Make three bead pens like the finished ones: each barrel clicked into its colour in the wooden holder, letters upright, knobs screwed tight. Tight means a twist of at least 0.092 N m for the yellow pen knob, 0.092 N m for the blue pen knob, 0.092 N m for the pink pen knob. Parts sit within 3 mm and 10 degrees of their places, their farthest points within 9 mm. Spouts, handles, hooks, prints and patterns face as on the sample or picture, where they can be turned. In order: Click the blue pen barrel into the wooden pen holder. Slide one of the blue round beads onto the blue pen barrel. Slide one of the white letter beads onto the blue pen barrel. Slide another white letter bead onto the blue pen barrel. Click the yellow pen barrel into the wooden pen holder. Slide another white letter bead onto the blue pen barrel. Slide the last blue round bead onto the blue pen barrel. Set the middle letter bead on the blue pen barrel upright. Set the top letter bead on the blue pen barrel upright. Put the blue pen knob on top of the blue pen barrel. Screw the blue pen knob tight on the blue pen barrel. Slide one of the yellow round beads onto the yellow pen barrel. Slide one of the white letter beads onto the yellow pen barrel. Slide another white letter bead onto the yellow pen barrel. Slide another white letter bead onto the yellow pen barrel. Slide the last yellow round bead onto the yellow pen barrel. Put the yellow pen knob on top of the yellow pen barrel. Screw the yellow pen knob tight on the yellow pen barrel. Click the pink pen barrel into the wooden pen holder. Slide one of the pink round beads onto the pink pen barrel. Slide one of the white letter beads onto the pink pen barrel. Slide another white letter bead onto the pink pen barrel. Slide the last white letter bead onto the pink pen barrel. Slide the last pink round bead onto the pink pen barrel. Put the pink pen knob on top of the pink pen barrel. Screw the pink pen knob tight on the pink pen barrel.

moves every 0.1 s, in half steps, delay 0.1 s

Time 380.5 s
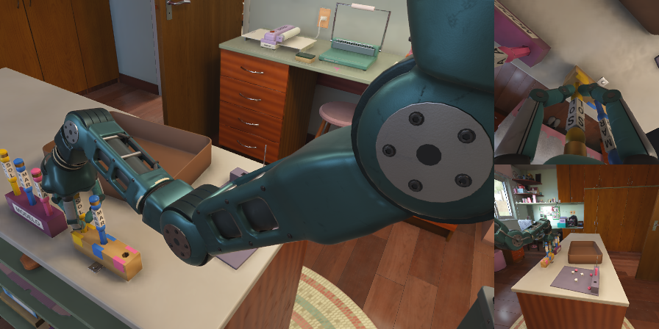C534 R422631389500600501596500474006t500488652i510506652m490506651e489585343

R500510500498482501500
R500512500500490500500
hold
R500510500499498498500
hold
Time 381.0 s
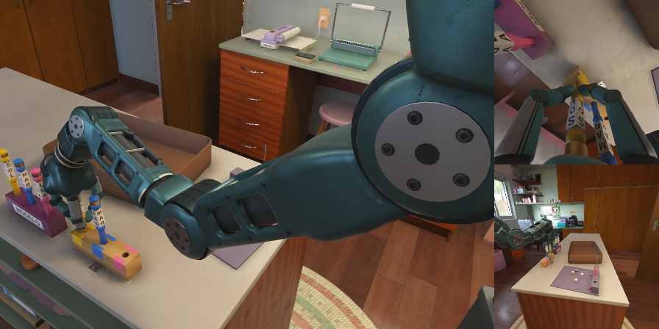C534 R423631389499600501599501484006t500488652i510506652m490506651e489585343

R500512500
hold
R500512500499504498500
R500512500499510498500
R500512500500512500500
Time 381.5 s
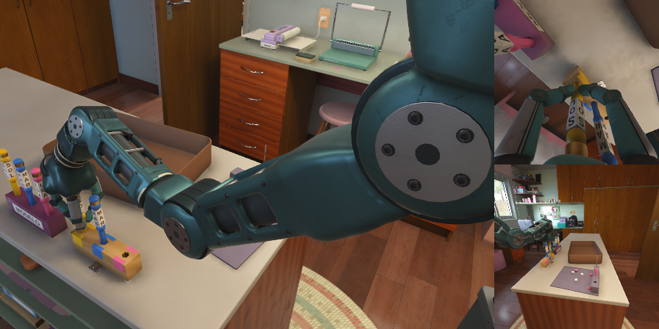C534 R423631389500600501598500481006t500488652i510506652m490506651e489585343

R500512500500510500500
R500510500499506498500
hold
hold
R500510500500504500500
